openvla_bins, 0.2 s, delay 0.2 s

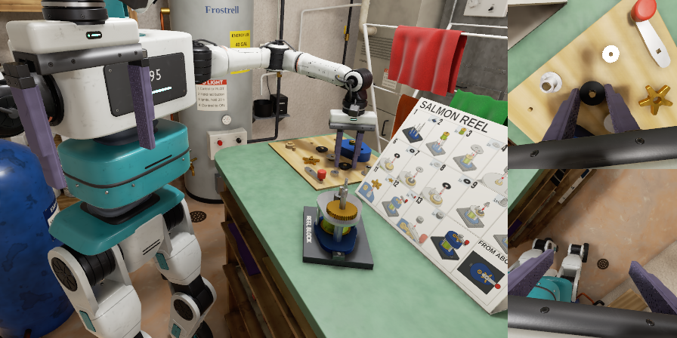R -197 -17 437, -1 89 45, -53 38 -76, 128. L 288 -18 1036, -1 89 45, -99 -8 12, 42. Base. Camera 476, 1 -89 -45

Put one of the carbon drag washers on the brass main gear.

128 128 128 128 128 128 255 128 116 122 128 128 128 58 128 128 128
